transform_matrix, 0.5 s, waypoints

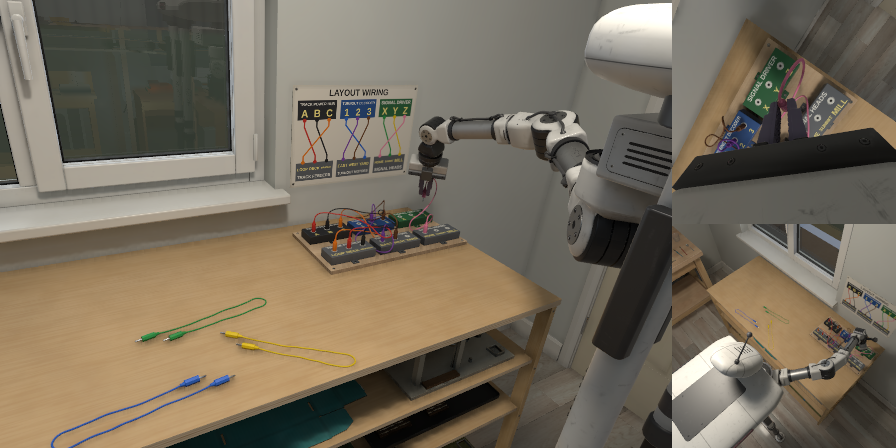R 934 -255 146, 27 -26 -93, -70 -72 -1, 11. Base. Camera -75 671 616, 78 -47 -41, -49 -87 7
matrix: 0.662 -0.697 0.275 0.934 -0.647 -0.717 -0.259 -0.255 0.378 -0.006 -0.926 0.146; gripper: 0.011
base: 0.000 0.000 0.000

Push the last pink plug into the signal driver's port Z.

matrix: 0.415 -0.833 0.365 0.984 -0.629 -0.553 -0.547 -0.293 0.657 -0.002 -0.754 0.112; gripper: 0.000
